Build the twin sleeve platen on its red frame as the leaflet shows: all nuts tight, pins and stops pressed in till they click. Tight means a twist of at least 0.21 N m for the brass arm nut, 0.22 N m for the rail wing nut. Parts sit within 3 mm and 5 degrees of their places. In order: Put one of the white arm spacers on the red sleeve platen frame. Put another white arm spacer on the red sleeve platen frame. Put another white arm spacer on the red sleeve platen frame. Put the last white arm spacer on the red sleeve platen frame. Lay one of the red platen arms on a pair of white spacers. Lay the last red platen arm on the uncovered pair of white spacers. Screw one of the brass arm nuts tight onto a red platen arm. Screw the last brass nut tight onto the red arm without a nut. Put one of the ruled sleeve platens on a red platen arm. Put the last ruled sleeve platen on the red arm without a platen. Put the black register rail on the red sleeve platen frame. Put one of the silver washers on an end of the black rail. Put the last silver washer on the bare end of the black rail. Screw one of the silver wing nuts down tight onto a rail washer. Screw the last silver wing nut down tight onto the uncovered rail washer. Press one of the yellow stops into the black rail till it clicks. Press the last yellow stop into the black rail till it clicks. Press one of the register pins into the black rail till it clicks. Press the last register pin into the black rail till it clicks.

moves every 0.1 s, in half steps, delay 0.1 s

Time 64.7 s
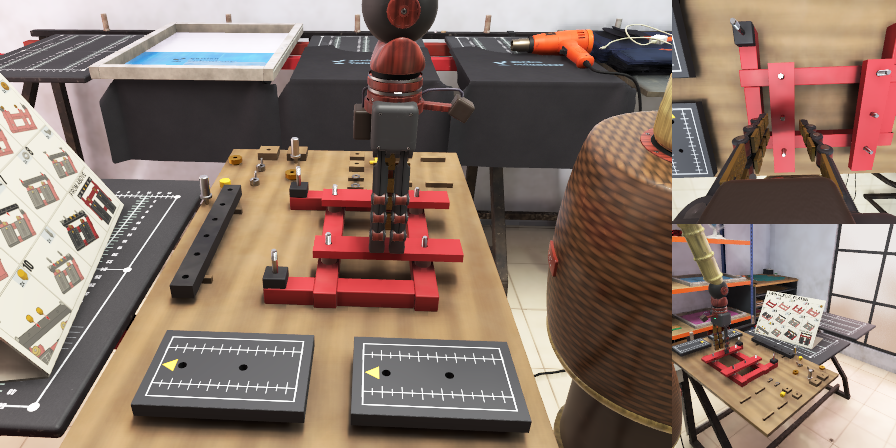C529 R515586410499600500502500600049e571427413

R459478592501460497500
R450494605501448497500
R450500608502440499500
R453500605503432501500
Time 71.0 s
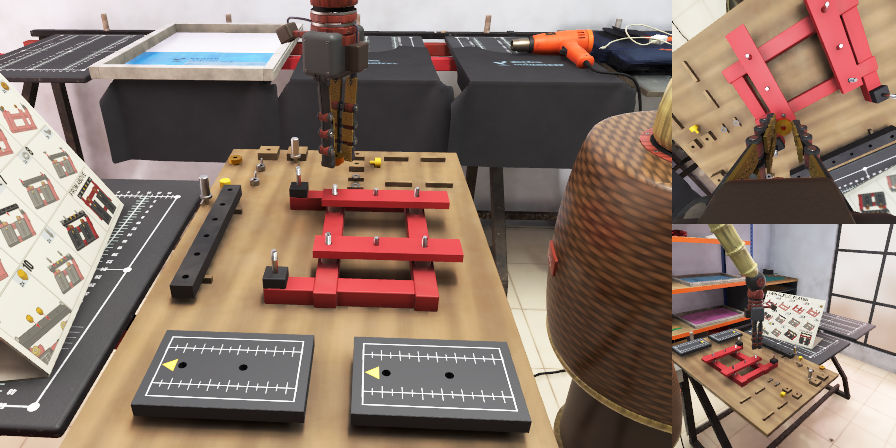C529 R498577446500600500451500413025e565430428

hold
hold
R502496503
hold
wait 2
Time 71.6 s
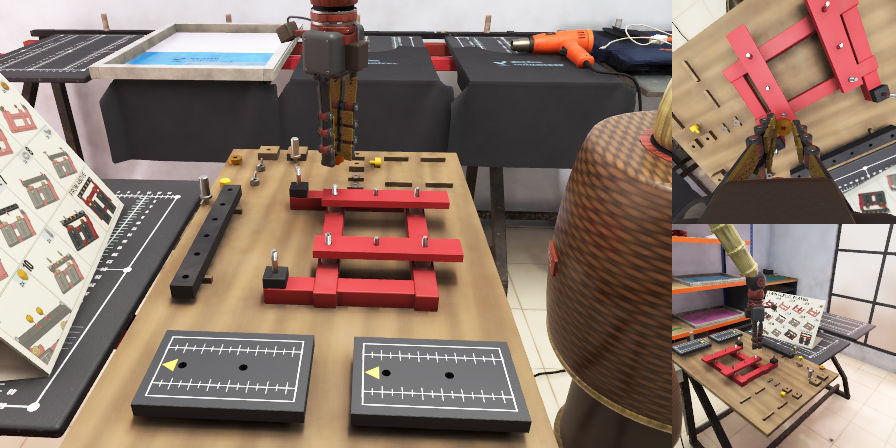C529 R498577447500600500451500413025e565430428

R500506500
R500516500
R500522500
R500522500498500501500
R504522500
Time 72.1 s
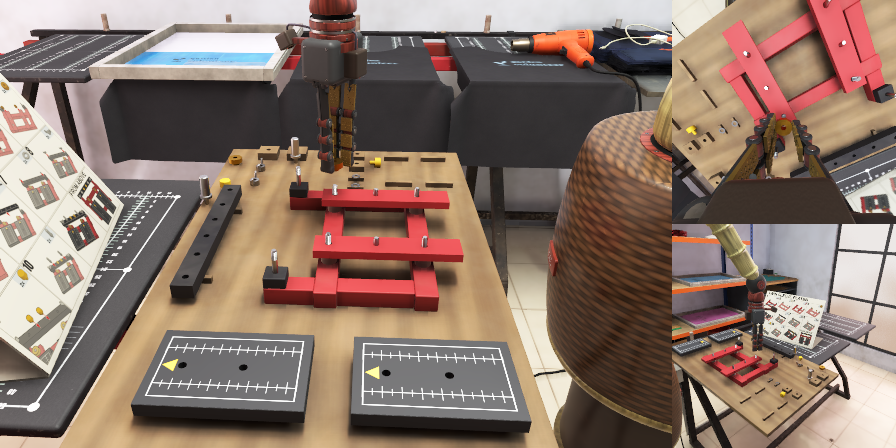C529 R497581447500600500451500413025e562432429

R506520501
R503514501
R503510501
R503508501
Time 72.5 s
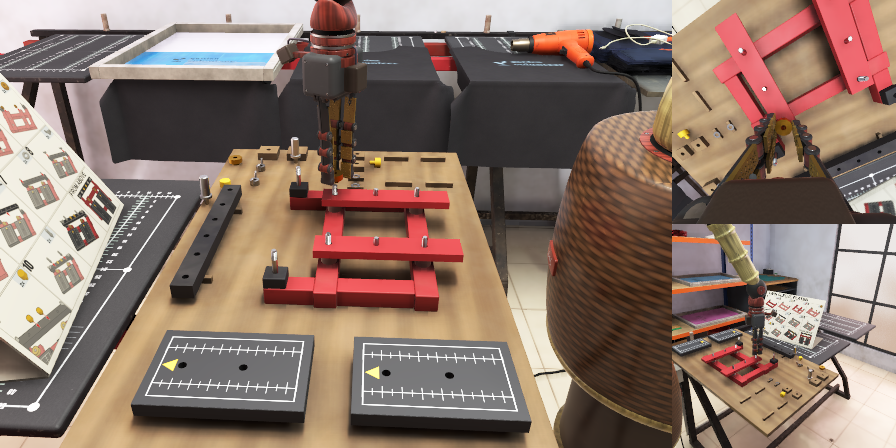C529 R497585447500600500451499413025e560434430

R503508501
hold
hold
hold
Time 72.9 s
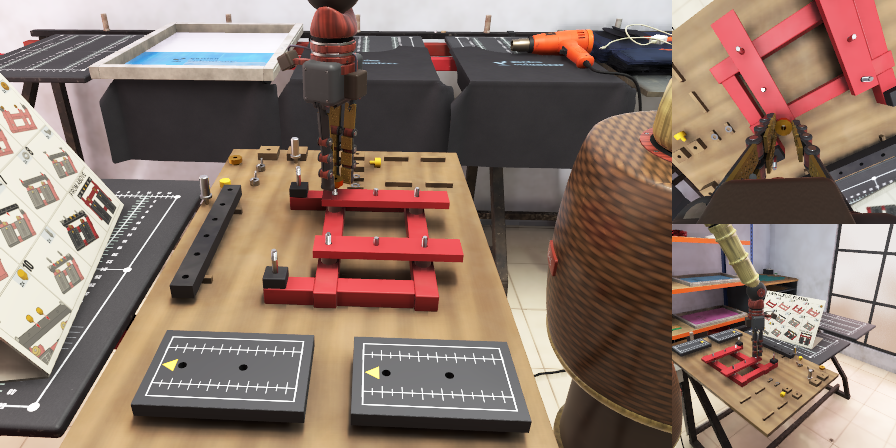C529 R498587447500600500451500413025e559435430

R503502501
R503508501
R501508502
R501504502500508500500
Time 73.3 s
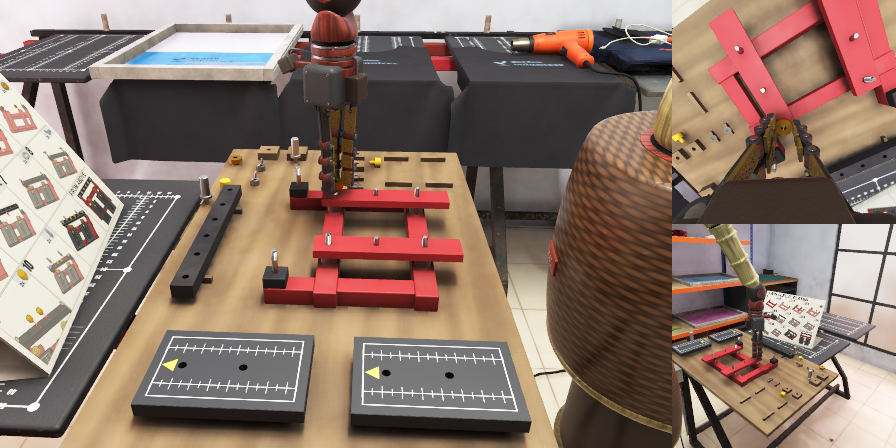C529 R498589447500600500451500413025e558436430

R503500501500546500500
R500498500500588500500
R500498500500610500500
R502498499500614500500
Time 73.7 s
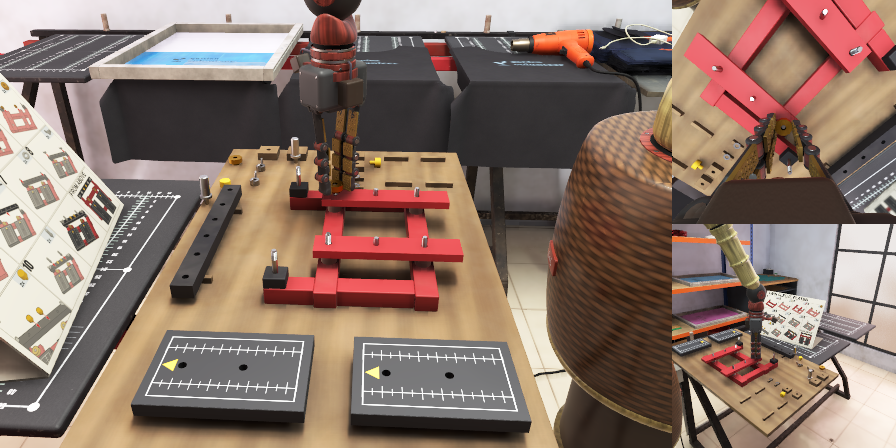C529 R498589447500600500413500450025e558436430

R502498499500616500500
R502498499500616500500
R502498499500614500500
R502498499500614500500
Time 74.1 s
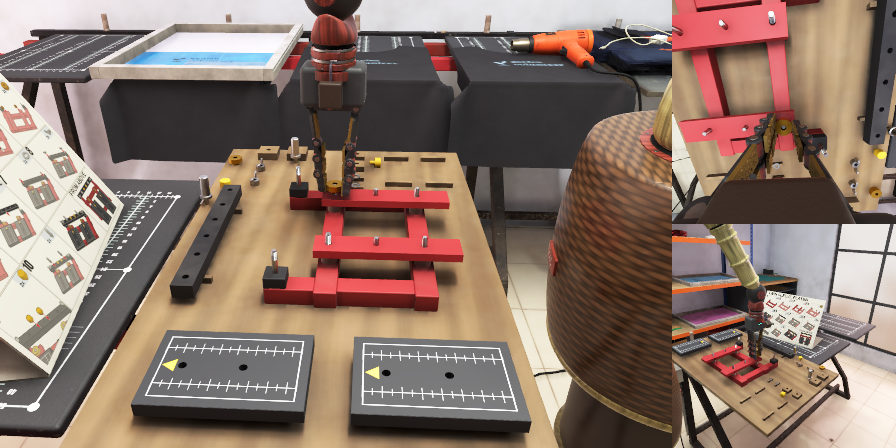C529 R498590447500600500405500531025e558436430

R502498499500614500500
R499498498500614500500
R499498498498614501500
R499498498498616501500
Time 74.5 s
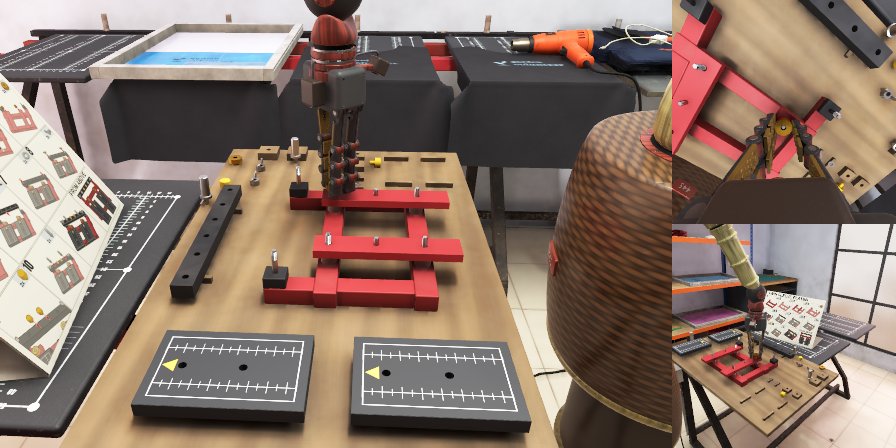C529 R498590447500600500459500591025e558436430

R499498498498616501500
R499498498500614500500
R499498498500614500500
R499498498498614501500
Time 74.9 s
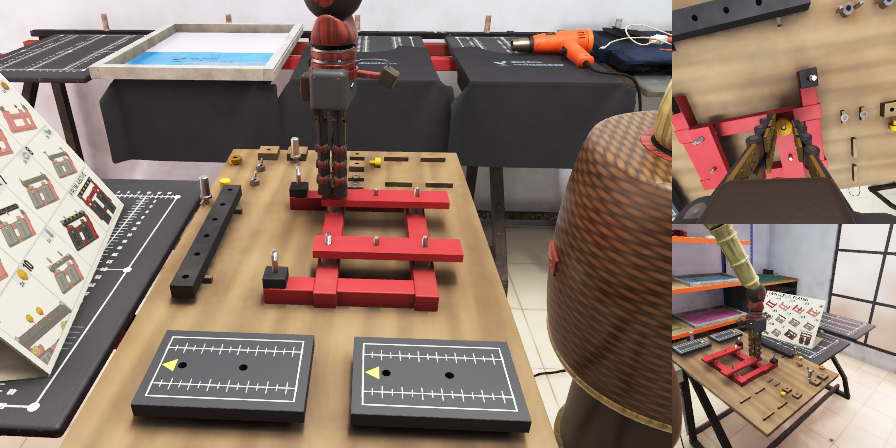C529 R498590447501600500540500592025e558437430

R499498498499616503500
R497498499501616502500
R497498499500614500500
R498498501500614500500
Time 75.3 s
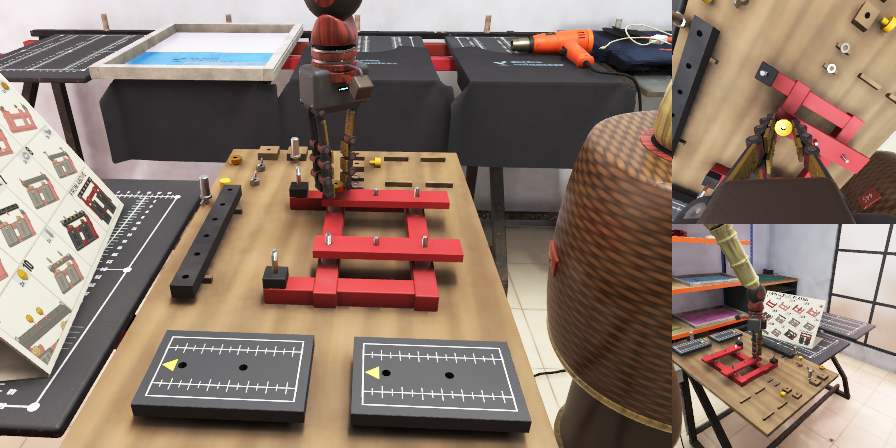C529 R498590447501600500595500532025e558437430

R498498501501614502500
R498498501501614502500
R498498501501614502500
R498498501500616500500
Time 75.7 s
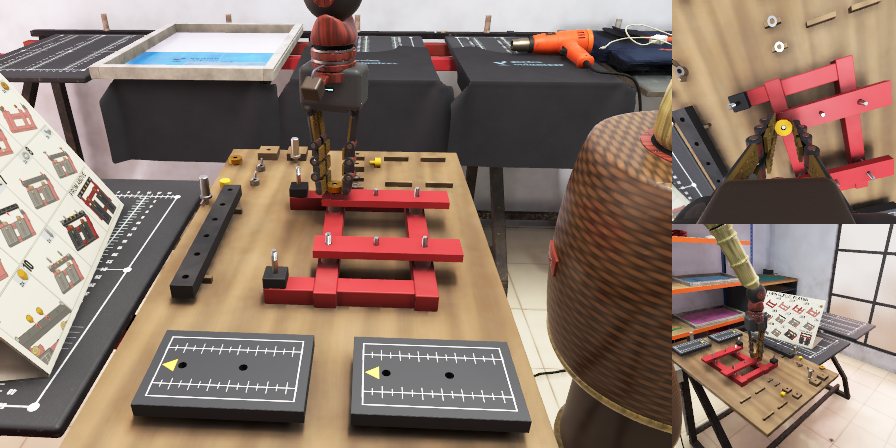C529 R498590447500600500587500451025e558437430

R498498501500616500500
R498498501501614502500
R501498502501614502500
R501498502500608500511
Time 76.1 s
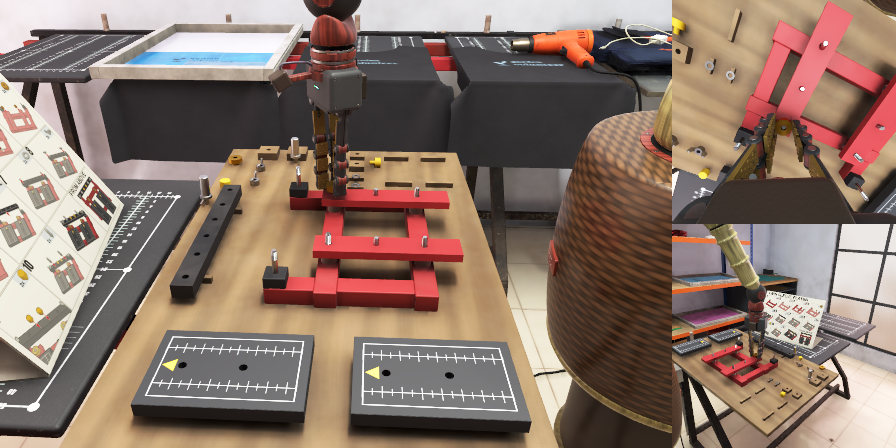C529 R498590447500600500522500402025e558437430

R501498502500568500500
R501498502500526500500
hold
hold
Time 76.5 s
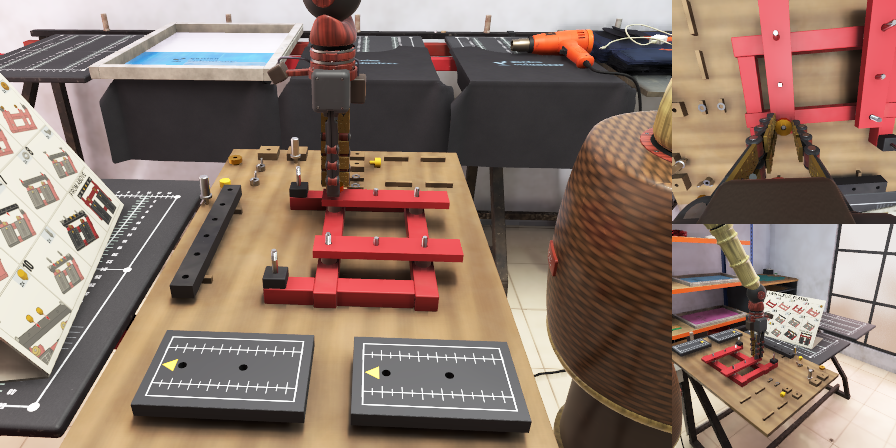C529 R497590447500600499491500400028e557437431

hold
R503496501501492502500
R503496501501454502500
R504496500500412500500
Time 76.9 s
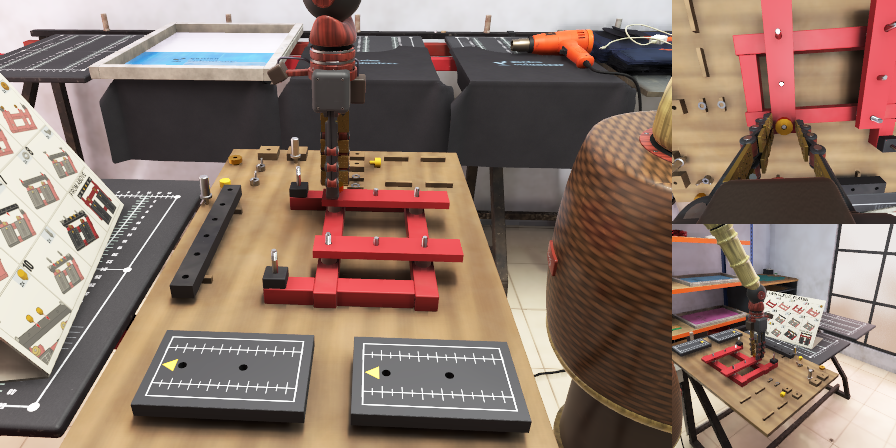C529 R497590447500600500504500400036e558436430

R502498499500390500500
R500498500500384500500
R503498501500384500500
R503496501500386500500
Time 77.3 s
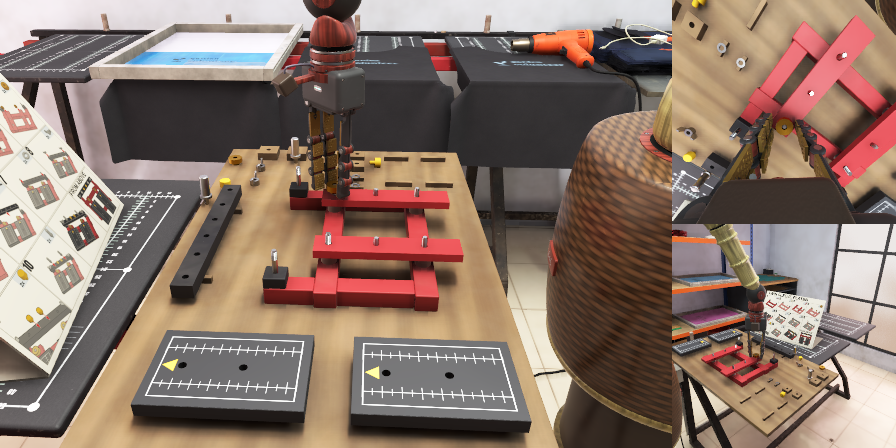C529 R497590447500600500576500435036e558437430

R503496501498386501500
R503496501498386501500
R503496501500386500500
R503498501500386500500
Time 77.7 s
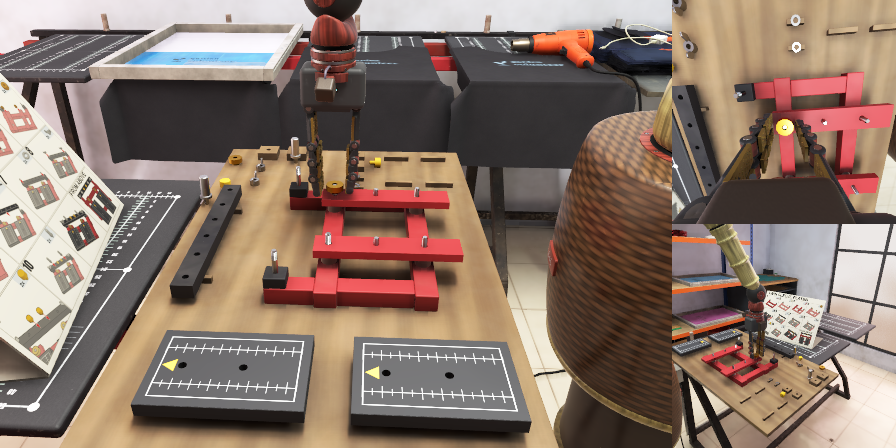C529 R498590447500600500599500513036e558436430

R501498502500386500500
R501498502500386500500
R503496501500384500500
R503496501500384500500
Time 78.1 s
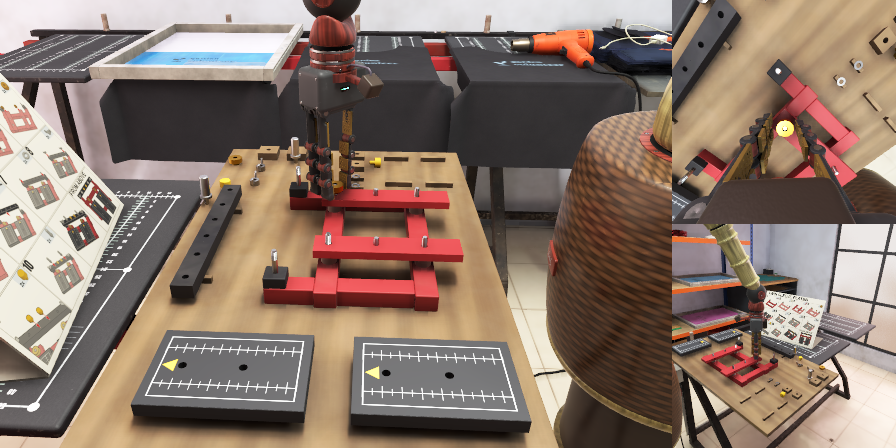C529 R497590447500600500557500582036e558437430

R503496501501386502500
R503498501501386502500
R503498501500386500500
R501496502500386500500
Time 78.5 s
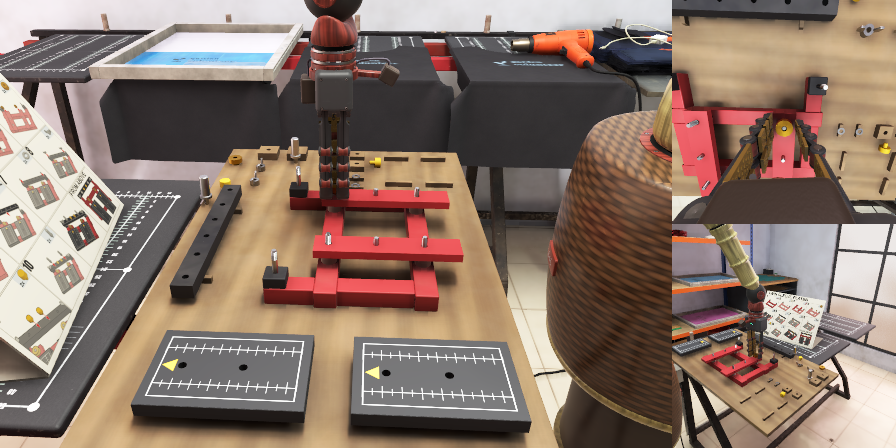C529 R498590447500600500477500597036e558437430

R501496502500386500500
R503498501500386500500
R503498501500386500500
R503496501498386501500
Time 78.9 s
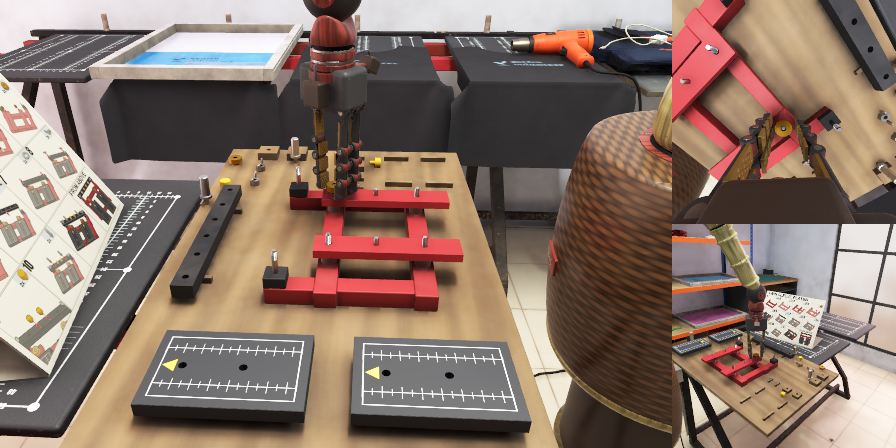C529 R498590447500600500413500549036e558437430

R503496501498384501500
R503496501500384500500
R503498501501386502500
R500498500501394502500
